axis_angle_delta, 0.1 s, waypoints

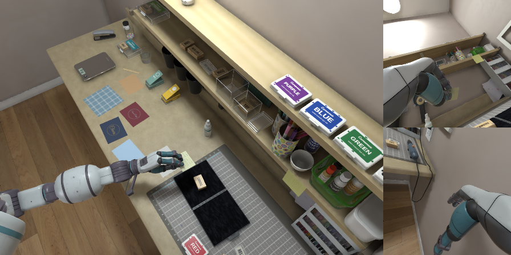R 360 -126 76, 0 0 -100, 100 0 0, 119, tips 21 -14 152, 30 130 154, 6 130 155. L 383 626 163, 88 30 -37, -32 -19 -93, 0, tips 21 -48 152, 29 -65 154, 6 -66 154. Camera 552 148 1173, -12 55 -83, 98 19 -2

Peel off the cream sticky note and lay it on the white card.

right position: 0.0 0.0 0.0; rotation: -0.98 -0.13 -0.16 0.1
left position: -3.0 1.7 -1.7; rotation: -0.84 0.55 0.01 5.5; thumb: 0.1 -0.6 -0.2; index: 0.0 0.5 -0.2; middle: -0.1 0.1 -0.1
